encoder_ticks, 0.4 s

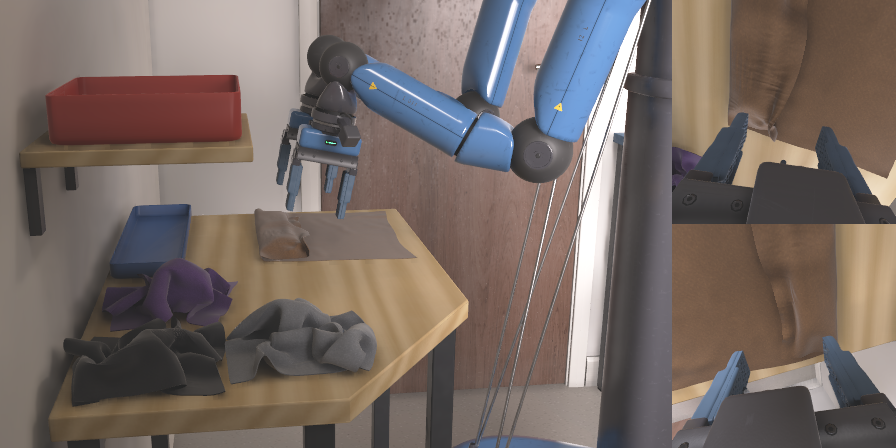R joints -15 9 110 -3 -108 -76, 498 -119 75, 20 0 -98, 98 0 20, 77. L joints -23 11 107 -5 -107 -69, 498 60 74, 20 0 -98, -98 1 -20, 71. Torso joints 681. Base. Camera 638 1354 402, -13 -96 -27, -99 13 0
1882,2146,3305,2013,821,1178,77,1790,2174,3263,1994,830,1258,71,681,0,0,2048

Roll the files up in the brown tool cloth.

1897,2200,3247,2031,778,1171,85,1811,2227,3206,2018,790,1245,85,681,0,0,2048
